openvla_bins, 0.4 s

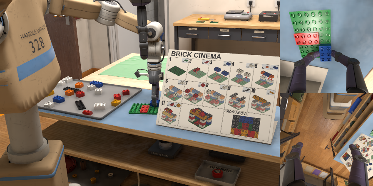R 7 -113 812, 5 93 36, -3 -35 93, 126, tips 0 -74 146, 0 74 147. L 69 38 1495, 5 94 34, 19 -35 92, 24, tips 0 19 145, 0 -22 145. Base. Camera 594, -5 -93 -36

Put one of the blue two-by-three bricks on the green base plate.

129 128 129 128 128 128 255 128 128 128 128 128 128 128 123 126 128 128 128 12 128 152 140 128 94 148 128 128 128
